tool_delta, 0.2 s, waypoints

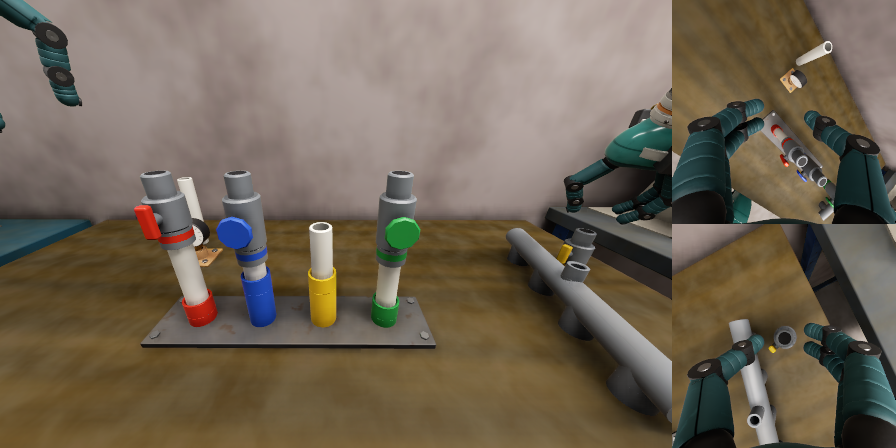R 441 136 355, 17 91 38, 91 1 -41, 44, tips 0 -31 145, 12 30 146, -12 30 147. L -311 -16 257, 0 91 42, 64 -32 69, 45, tips 0 32 146, 12 -30 147, -12 -30 146. Base. Head 0 25. Camera 264, 0 42 91, 100 0 0

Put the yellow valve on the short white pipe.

R497500508500501500499t500500500i500499500m500500500 L500499500500500500499t500500500i500500500m500500500 B500500500
